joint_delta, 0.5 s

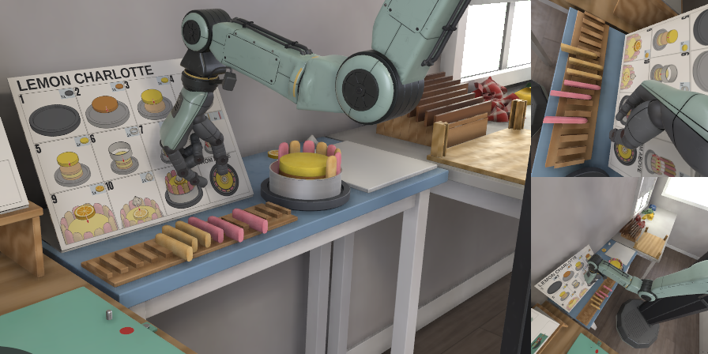R joints 56 19 85 1 -92 -56, 357 -443 84, -50 -14 -86, 87 -8 -49, 10, tips 19 35 149, 21 77 150, 8 52 90, -13 49 79. Torso joints 777. Base. Camera 590 749 486, -26 -91 -32, -96 27 2

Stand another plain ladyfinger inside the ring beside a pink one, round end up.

R517601283769437381499t500500500i500500500m500500500r500500499 B500500500
